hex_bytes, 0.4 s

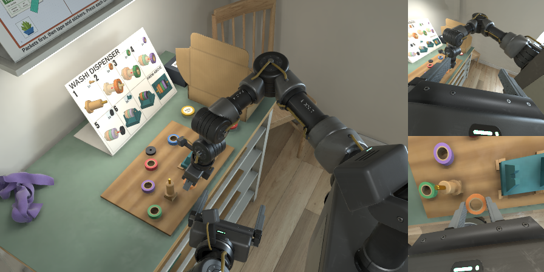R -30 1021 770, -26 96 14, 46 0 89, 44. L 68 685 457, 29 24 93, 95 1 -30, 110. Camera 1086, 1 72 69, 100 -1 0

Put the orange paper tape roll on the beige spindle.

A946286138327FF761AC8800800800800800800000
